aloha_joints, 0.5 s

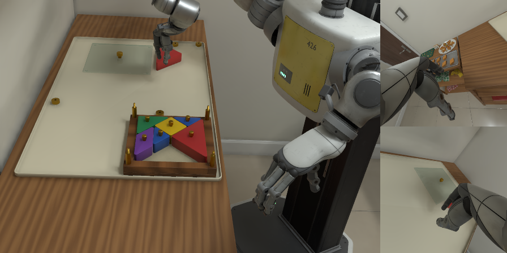R joints 99 93 -102 137 -103 102 -36, 378 -404 113, 0 0 -100, 11 -99 0, 14, tips 15 30 134, 16 72 136, 7 48 80, -11 43 71. L joints 50 121 -44 141 84 -49 53, 472 422 234, 0 0 -100, -100 0 0, 104, tips 9 10 133, 25 -112 135, 6 -113 135, -11 -113 131. Torso joints 627. Base. Camera 943 894 810, -39 -72 -57, -90 43 6
[0.867, 2.111, -0.766, 2.458, 1.471, -0.863, 0.922, 1.00, 0.009, 0.010, 0.133, 0.025, -0.112, 0.135, 0.006, -0.113, 0.135, -0.011, -0.113, 0.131, 1.735, 1.630, -1.773, 2.384, -1.806, 1.774, -0.634, 0.13, 0.015, 0.030, 0.134, 0.016, 0.072, 0.136, 0.007, 0.048, 0.080, -0.011, 0.043, 0.071, 0.627, 0.000, 0.000, 0.000]

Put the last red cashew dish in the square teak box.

[0.866, 2.109, -0.765, 2.458, 1.470, -0.865, 0.922, 1.00, 0.009, 0.010, 0.133, 0.025, -0.112, 0.135, 0.006, -0.113, 0.135, -0.011, -0.113, 0.131, 1.675, 1.837, -1.790, 2.304, -1.772, 1.828, -0.571, 0.14, 0.015, 0.030, 0.134, 0.016, 0.072, 0.136, 0.007, 0.048, 0.080, -0.011, 0.043, 0.071, 0.627, 0.000, 0.000, 0.000]
